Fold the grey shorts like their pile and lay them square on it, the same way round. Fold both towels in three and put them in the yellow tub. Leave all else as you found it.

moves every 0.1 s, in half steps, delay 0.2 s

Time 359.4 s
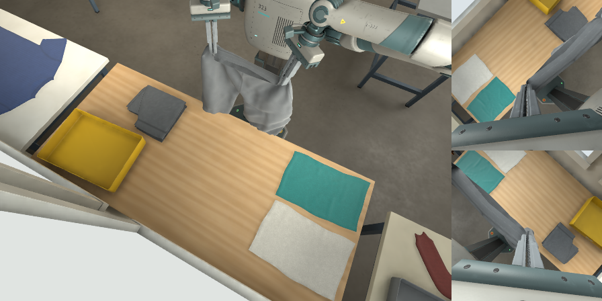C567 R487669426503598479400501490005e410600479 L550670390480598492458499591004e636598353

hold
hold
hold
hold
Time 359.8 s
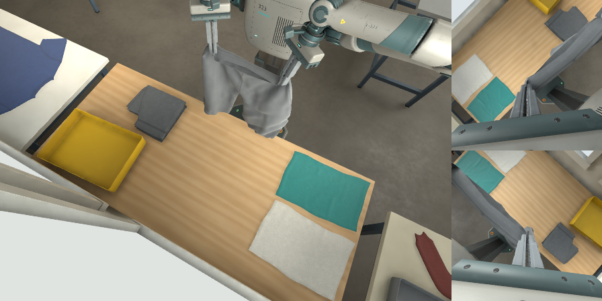C567 R487669426503598479400501490005e410600479 L550670390480598492458499591004e636598353

hold
hold
hold
hold
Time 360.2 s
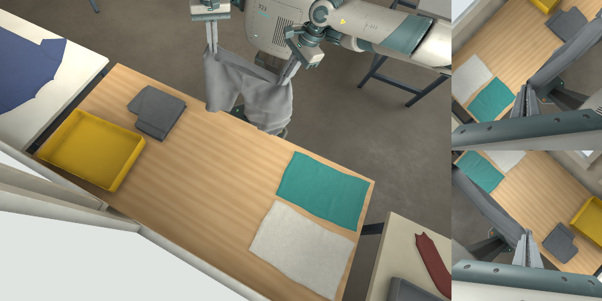C567 R487669426503598479400501490005e410600479 L550670390480598492458499591004e636598353

hold
hold
hold
hold
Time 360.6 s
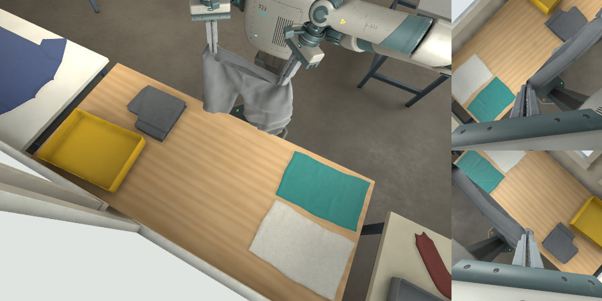C567 R487669426503598479400501490005e410600479 L550670390480598492458499591004e636598353

hold
hold
hold
hold
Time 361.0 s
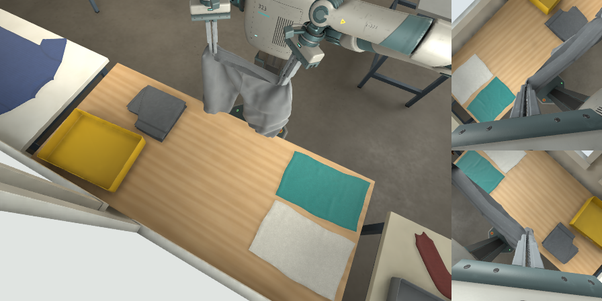C567 R487669426503598479400501490005e410600479 L550670390480598492458499591004e636598353

hold
hold
hold
hold
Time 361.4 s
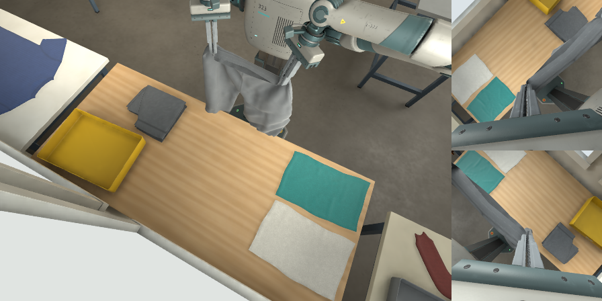C567 R487669426503598479400501490005e410600479 L550670390480598492458499591004e636598353

hold
hold
hold
hold
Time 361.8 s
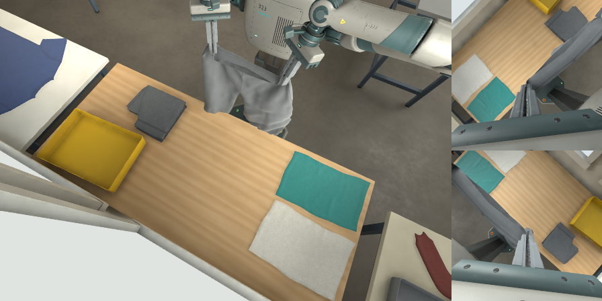C567 R487669426503598479400501490005e410600479 L550670390480598492458499591004e636598353

hold
hold
hold
hold
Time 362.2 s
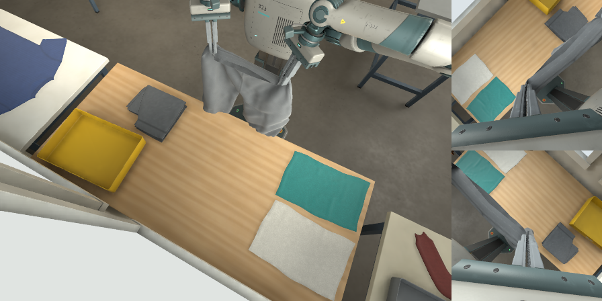C567 R487669426503598479400501490005e410600479 L550670390480598492458499591004e636598353

hold
hold
hold
hold
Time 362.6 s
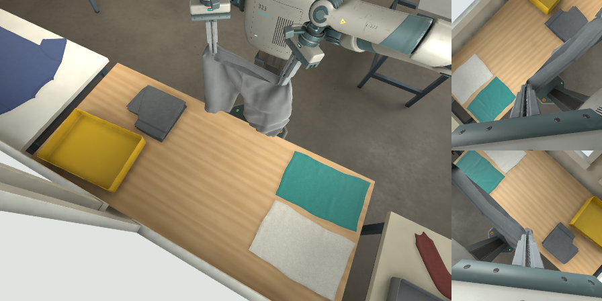C567 R487669426503598479400501490005e410600479 L550670390480598492458499591004e636598353

hold
hold
hold
R496502500 L503504496
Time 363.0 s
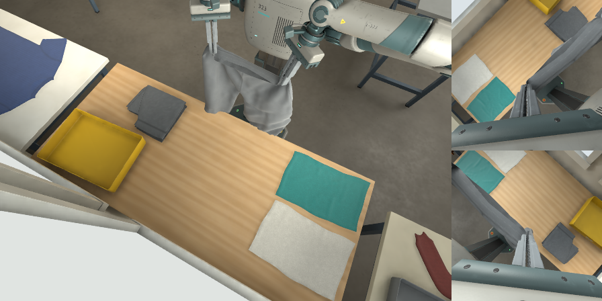C567 R487669426503598479400501490005e410600479 L550670390480598492458499591004e636598353

R487528480 L492528477497500499500
R475558459498500501500 L481560456
R467584443496500500500 L472584440496500502500
R462594439494500501500 L468594433496500505500
